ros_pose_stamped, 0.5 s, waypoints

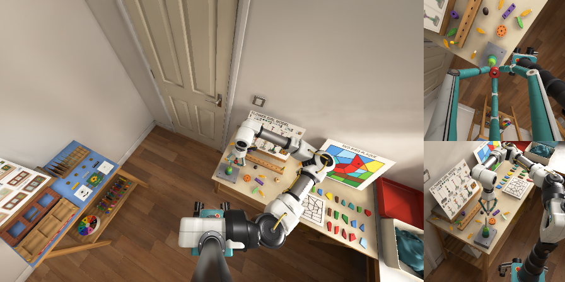R 385 -150 304, -1 -1 -100, -92 40 0, 23, tips 0 -18 199, 16 9 199, -14 9 198. Base. Camera 52 -8 1156, 49 1 -87, 2 -100 0
pose: {position: {x: 0.3847, y: -0.1501, z: 0.3041}, orientation: {x: 0.547, y: -0.837, z: 0.001, w: 0.006}}
gripper: {position: 0.0227}
thumb: {thumb_x: 0.0000, thumb_y: -0.0178, thumb_z: 0.1987}
index: {index_x: 0.0163, index_y: 0.0088, index_z: 0.1989}
middle: {middle_x: -0.0143, middle_y: 0.0091, middle_z: 0.1983}
base: {forward: 0.0000, left: 0.0000, turn_left: 0.000}

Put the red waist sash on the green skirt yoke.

pose: {position: {x: 0.3950, y: -0.1280, z: 0.2956}, orientation: {x: 0.576, y: -0.817, z: -0.001, w: 0.001}}
gripper: {position: 0.0078}
thumb: {thumb_x: 0.0000, thumb_y: -0.0084, thumb_z: 0.1962}
index: {index_x: 0.0028, index_y: 0.0004, index_z: 0.1939}
middle: {middle_x: -0.0032, middle_y: 0.0021, middle_z: 0.1943}
base: {forward: -0.0001, left: 0.0001, turn_left: 0.000}
